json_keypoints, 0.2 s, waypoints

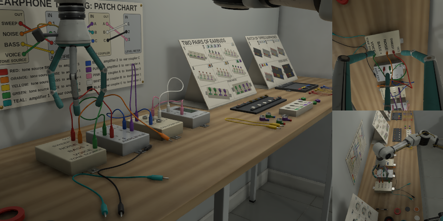R 736 -192 131, 0 0 -100, 76 -65 0, 91, tips 0 -51 200, 45 26 199, -44 26 199. Base. Camera 67 282 318, 62 -75 -25, -77 -64 0
{"arm": {"points": [736.4, -192.0, 250.7, 693.9, -156.3, 130.8, 778.0, -228.3, 130.6], "thumb": [0.0, -51.4, 199.6], "index": [45.5, 26.2, 199.1], "middle": [-44.5, 25.6, 199.3]}, "base": [0.0, 0.0, 0.000]}

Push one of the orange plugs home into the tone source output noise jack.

{"arm": {"points": [730.4, -196.5, 272.2, 696.1, -168.1, 152.3, 763.6, -225.8, 152.2], "thumb": [0.0, -39.4, 191.6], "index": [34.5, 20.2, 194.1], "middle": [-33.5, 19.6, 191.3]}, "base": [0.1, 0.1, 0.000]}
